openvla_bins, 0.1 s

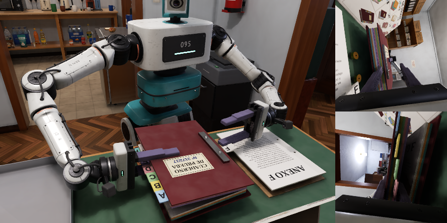R 17 131 683, 93 -10 35, -8 88 46, 28. L 177 65 743, -85 24 -47, 2 -88 -47, 64. Base. Camera 536, 2 -88 -48

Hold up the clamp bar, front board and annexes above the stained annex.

128 123 125 129 128 127 0 128 128 128 128 128 128 128 128 128 128
